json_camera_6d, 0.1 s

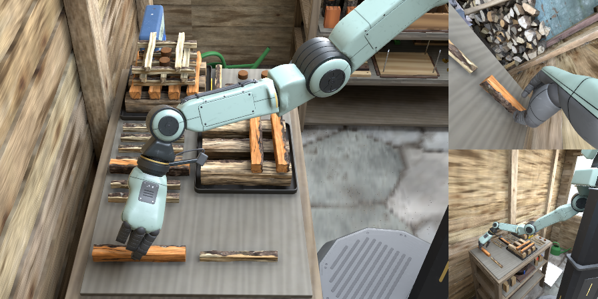R -181 193 1170, -35 67 65, -2 69 -72, 24, tips 20 27 149, 20 86 150, 8 52 89, -13 49 79. Base. Camera 1015, 1 -73 -69
{"arm": {"position": [-0.181, 0.193, 1.170], "rotation": [0.936, 0.265, 0.231, -0.017, 0.690, -0.724], "gripper": 0.024, "thumb": [0.020, 0.027, 0.149], "index": [0.020, 0.086, 0.150], "middle": [0.008, 0.052, 0.089], "ring": [-0.013, 0.049, 0.079]}, "base": [0.000, 0.000, 0.000]}

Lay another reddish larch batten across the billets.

{"arm": {"position": [-0.181, 0.209, 1.185], "rotation": [0.936, 0.259, 0.237, -0.008, 0.690, -0.724], "gripper": 0.024, "thumb": [0.019, 0.026, 0.149], "index": [0.019, 0.086, 0.150], "middle": [0.008, 0.053, 0.089], "ring": [-0.013, 0.048, 0.079]}, "base": [0.000, 0.000, 0.000]}
